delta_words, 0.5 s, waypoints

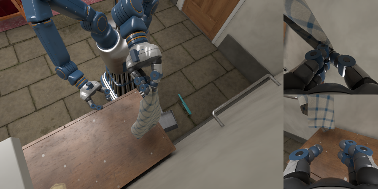R -143 674 253, 73 40 -54, -59 0 -80, 35, tips 0 -30 116, 15 28 117, -16 28 118. L 52 370 195, 33 37 -86, 75 -66 1, 0, tips 0 4 115, 18 -8 120, -18 -9 120. Camera 1675, 6 91 40, 100 -7 0

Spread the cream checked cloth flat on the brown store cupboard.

R close 1t500501500i500500500m500500500 Lt500492495i497506497m502508496
